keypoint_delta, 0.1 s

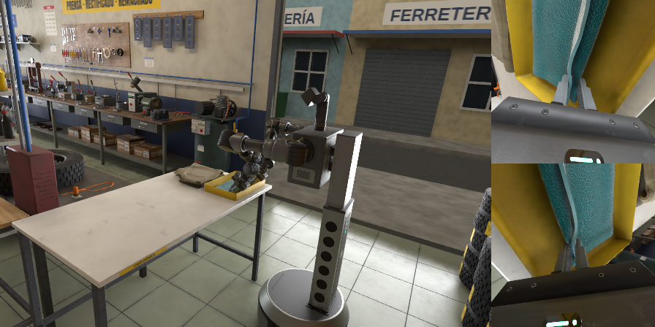R 88 727 1969, -49 81 32, -68 -59 44, 9. L -33 727 1780, -50 81 32, 68 59 -44, 18. Base. Camera 757, 2 29 96, 100 -7 0

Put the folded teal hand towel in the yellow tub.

R500500500510509494489491507 L500500500503504497495497502 B500500500
